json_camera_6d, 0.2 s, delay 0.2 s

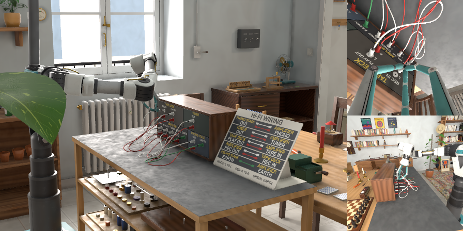R -101 -30 2672, 32 88 36, -65 -8 76, 4, tips 0 -13 198, 3 4 196, -6 4 198. Base. Camera 700, 0 -98 -20
{"arm": {"position": [-0.101, -0.030, 2.672], "rotation": [-0.694, 0.474, -0.542, -0.647, -0.079, 0.759], "gripper": 0.004, "thumb": [0.000, -0.013, 0.198], "index": [0.003, 0.004, 0.196], "middle": [-0.006, 0.004, 0.198]}, "base": [0.000, 0.000, 0.000]}

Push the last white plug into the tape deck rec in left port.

{"arm": {"position": [-0.083, -0.033, 2.683], "rotation": [-0.704, 0.425, -0.570, -0.658, -0.087, 0.748], "gripper": 0.022, "thumb": [0.000, 0.011, 0.189], "index": [-0.013, -0.014, 0.185], "middle": [0.013, -0.016, 0.186]}, "base": [0.000, 0.000, 0.000]}
